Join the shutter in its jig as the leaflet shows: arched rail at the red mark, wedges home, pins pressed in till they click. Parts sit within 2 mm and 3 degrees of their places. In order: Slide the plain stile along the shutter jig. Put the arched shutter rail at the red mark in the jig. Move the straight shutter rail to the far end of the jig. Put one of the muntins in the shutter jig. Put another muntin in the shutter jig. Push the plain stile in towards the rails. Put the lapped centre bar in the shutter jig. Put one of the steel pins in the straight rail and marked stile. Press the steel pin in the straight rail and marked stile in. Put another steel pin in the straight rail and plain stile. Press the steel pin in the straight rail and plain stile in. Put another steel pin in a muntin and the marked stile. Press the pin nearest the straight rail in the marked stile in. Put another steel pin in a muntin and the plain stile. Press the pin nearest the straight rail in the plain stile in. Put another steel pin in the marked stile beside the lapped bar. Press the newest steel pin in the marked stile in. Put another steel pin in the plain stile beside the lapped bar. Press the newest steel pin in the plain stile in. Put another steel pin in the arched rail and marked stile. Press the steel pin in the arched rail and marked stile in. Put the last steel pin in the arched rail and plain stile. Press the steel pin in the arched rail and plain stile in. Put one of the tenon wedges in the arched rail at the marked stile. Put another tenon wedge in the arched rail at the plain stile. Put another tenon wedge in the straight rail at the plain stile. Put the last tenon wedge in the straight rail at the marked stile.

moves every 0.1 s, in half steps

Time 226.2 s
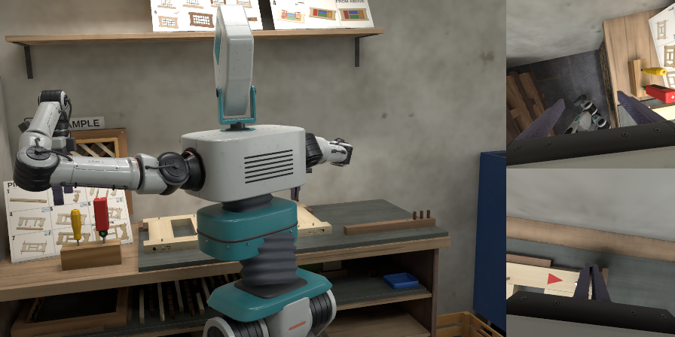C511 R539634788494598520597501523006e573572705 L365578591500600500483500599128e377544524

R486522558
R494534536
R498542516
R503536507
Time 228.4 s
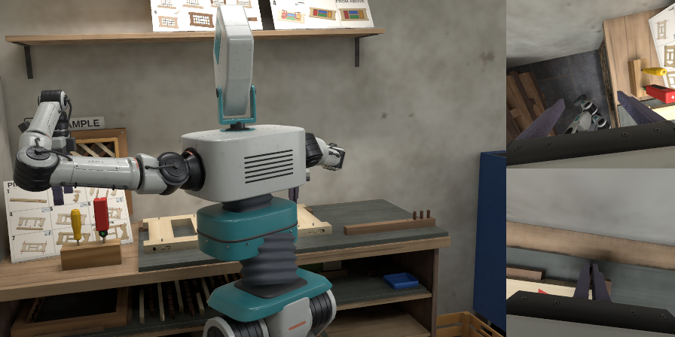C511 R538644791495597523597500522006e569576706 L365578591500600500483500598128e377544524

R504502484
R504502484
R504502482498500500500
R505502481
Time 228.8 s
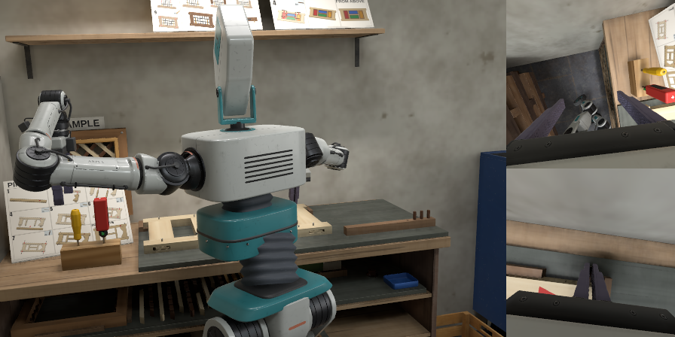C511 R538644790495597525598500522006e573575705 L365578591500600500483500598128e377544524

R505502481
R504504482
R504504484498500500500
R506504483
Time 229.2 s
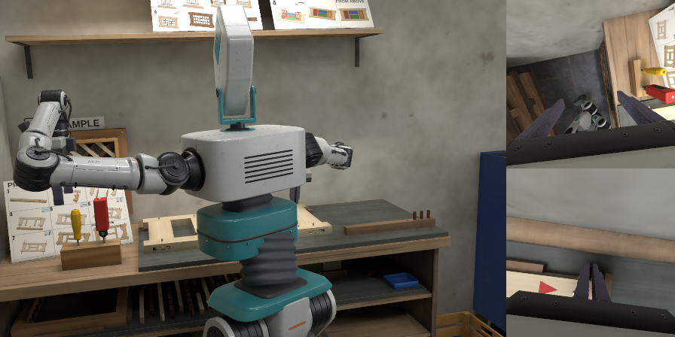C511 R539644787495597525598500521006e576575703 L365578591500600500483500599128e377544524

R504504484
R504504484498500500500
R504504484
R505504481
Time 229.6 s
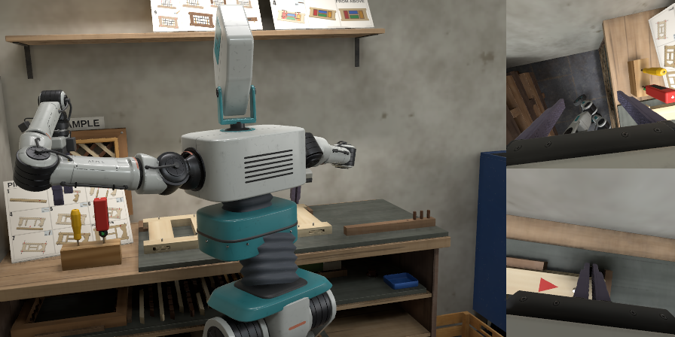C511 R539643786494596527598500522006e579574702 L365578591500600500483500598128e377544524

R500498500498500500500
R500500500
hold
R500498498500500500500
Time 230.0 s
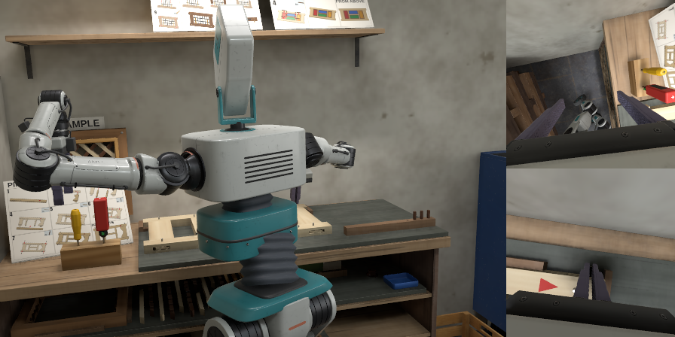C511 R539644786494596526598500521006e578574702 L365578591500600500483500599128e377544524

hold
hold
R500496498502500500500
R500494500504502501514
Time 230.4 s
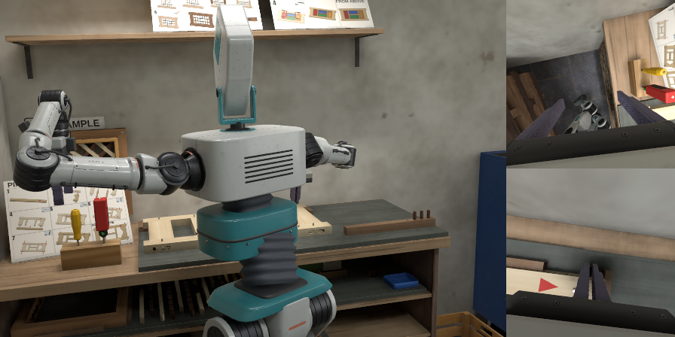C511 R539643786494596527598500522006e579574701 L365578591500600500483500599128e377544524

hold
hold
hold
hold
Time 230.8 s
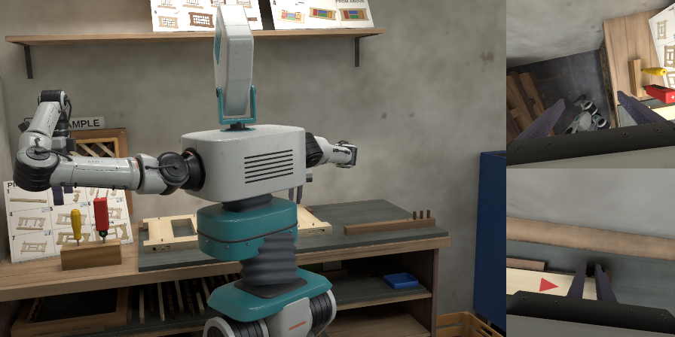C511 R539643786494596528598500521020e580573701 L365578591500600500483500599128e377544524

R500500500
hold
hold
R500488500
R500474498
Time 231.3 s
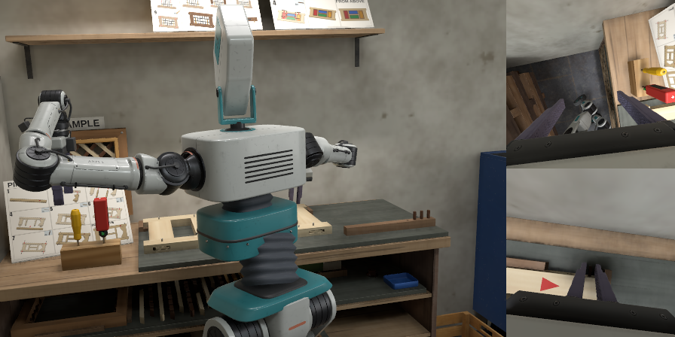C511 R539641786494596528598500521020e580573701 L365578591500600500483500599128e377544524

R507456496
R518444486
R549448466496500499500
R578462448494500499500
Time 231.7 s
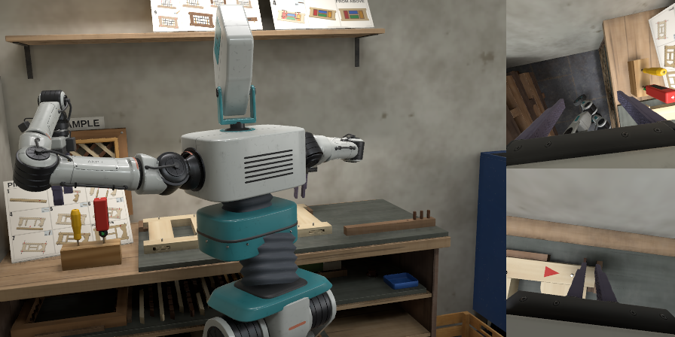C511 R547630781495596527598500521020e585567698 L364578591500600500483500599128e377544524

R595480436492498498500
R601494429492498498500
R604500426490500500500
R606500426490500500500
